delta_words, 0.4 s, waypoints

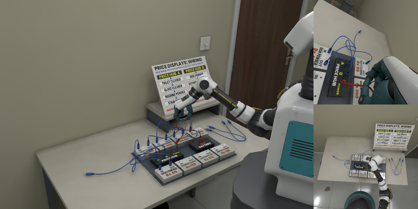R 135 696 1300, 0 100 1, -98 0 -17, 0, tips 18 38 106, 19 50 108, 7 45 63, -10 43 56, -22 42 51. Base. Camera 899, 1 42 91, 100 -2 0

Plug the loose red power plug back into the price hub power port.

R right 51 down 4 near 16 ccw 18t500510495i502490494m500500500r500500500l501500501 B500500500
